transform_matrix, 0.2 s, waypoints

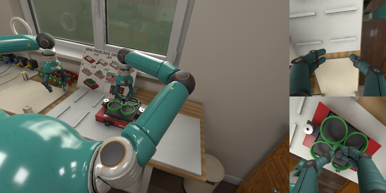R 507 -81 152, 0 0 -100, 56 -83 0, 11, tips 0 -14 145, 12 14 147, -12 14 146. L 437 269 173, 0 0 -100, -99 17 0, 60, tips 0 39 145, 12 -38 146, -12 -39 146. Base. Camera -126 -317 636, 81 16 -56, 26 -96 11
right matrix: 0.827 0.562 -0.001 0.507 0.562 -0.827 0.001 -0.081 0.000 -0.001 -1.000 0.152; gripper: 0.011; thumb: 0.000 -0.014 0.145; index: 0.012 0.014 0.147; middle: -0.012 0.014 0.146
left matrix: -0.169 -0.986 -0.002 0.437 -0.986 0.169 0.001 0.269 -0.001 0.002 -1.000 0.173; gripper: 0.060; thumb: 0.000 0.039 0.145; index: 0.012 -0.038 0.146; middle: -0.012 -0.039 0.146
base: 0.000 0.000 0.000

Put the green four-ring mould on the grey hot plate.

right matrix: 0.828 0.561 -0.001 0.507 0.561 -0.828 0.002 -0.082 0.000 -0.002 -1.000 0.151; gripper: 0.000; thumb: 0.000 0.001 0.139; index: 0.012 0.001 0.142; middle: -0.012 0.002 0.142
left thumb: 0.000 0.040 0.145
